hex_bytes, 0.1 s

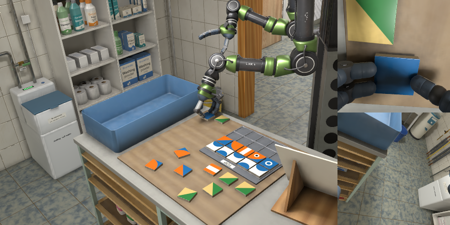R 158 620 1820, -79 50 -34, -60 -57 56, 126, tips 0 -75 146, 12 74 147, -12 74 147. L 93 791 1397, -1 100 -2, -76 -2 -65, 36, tips 0 27 130, 12 -26 131, -12 -26 131. Base. Camera 815, -5 48 88, 100 10 0

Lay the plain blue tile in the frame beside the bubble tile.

7FF7FF7FC80080080000080080080080080080080080080088981378C7FF7FE773D5E800800800800800800800800800800800800
